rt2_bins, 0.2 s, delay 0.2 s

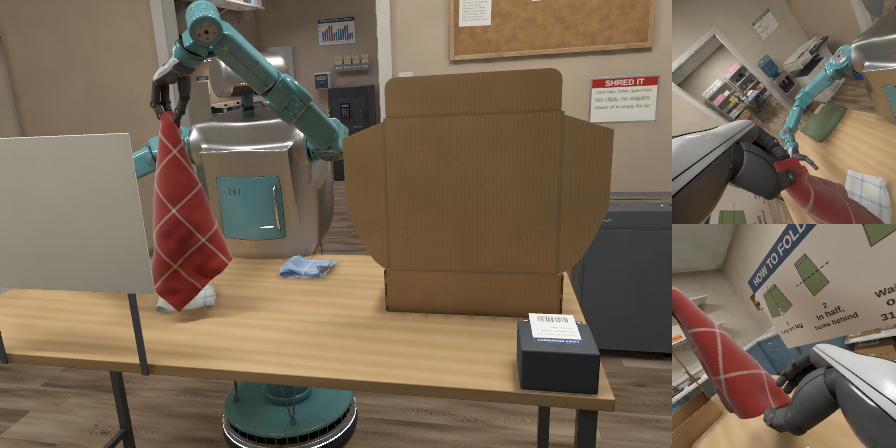R 536 -139 192, -31 91 -28, 94 33 3, 33, tips 15 23 124, 21 70 125, 4 70 125. L 522 18 453, -3 -10 -99, 18 98 -10, 0, tips 16 -43 122, 21 -57 124, 4 -57 124. Base. Camera 1625 685 536, -93 -27 -27, -26 96 -7

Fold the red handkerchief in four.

0 128 128 128 128 128 128 169 128 128 128 128 128 128 128 128 128 128 128 128 129 129 127 254 128 128 128 128 128 128 128 128 128 128 128 128
